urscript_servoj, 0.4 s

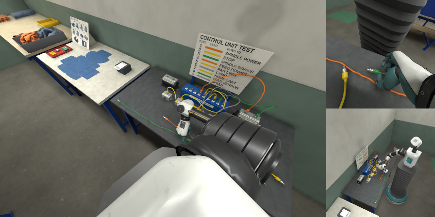R joints -21 43 111 75 -105 -79, 138 -336 30, -39 -15 -91, -26 96 -5, 14, tips 17 27 107, 17 67 108, 6 43 74, -10 40 66, -21 39 59. Torso joints 438. Base. Head -39 55. Camera 46 -51 730, 44 -36 -82, -63 -77 0
servoj([-0.3716, 0.7504, 1.9413, 1.3087, -1.8379, -1.3710])
rq_move(218)
set_thumb([0.017, 0.027, 0.107])
set_index([0.017, 0.067, 0.108])
set_middle([0.006, 0.043, 0.074])
set_ring([-0.010, 0.040, 0.066])
set_little([-0.021, 0.039, 0.059])
set_torso([0.438])
set_base([0.000, 0.000, 0.0000])
set_head([-0.6862, 0.9592])

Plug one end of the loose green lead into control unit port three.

servoj([-0.4051, 0.7301, 1.9140, 1.2630, -1.8043, -1.4214])
rq_move(236)
set_thumb([0.018, 0.032, 0.104])
set_index([0.018, 0.061, 0.106])
set_middle([0.006, 0.044, 0.074])
set_ring([-0.010, 0.040, 0.065])
set_little([-0.022, 0.039, 0.059])
